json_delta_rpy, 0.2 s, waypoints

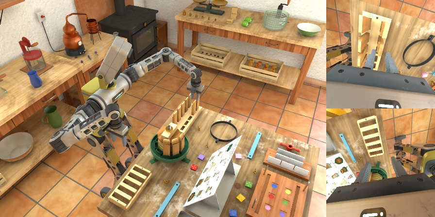R 340 -292 352, 0 0 -100, -100 0 0, 58. L 455 399 182, 0 -1 -100, 100 0 0, 28. Base. Camera 1005 -924 1358, -39 63 -67, 86 50 -3

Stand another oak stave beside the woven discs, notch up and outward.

{"right": {"position": {"x": 0.1, "y": 0.0, "z": -0.1}}, "left": {"position": {"x": -0.1, "y": 0.0, "z": -20.5}, "rotation": {"roll": 0.0, "pitch": 0.1, "yaw": 0.0}}, "base": {"forward": -0.1, "left": -0.1, "turn_left": 0.0}}
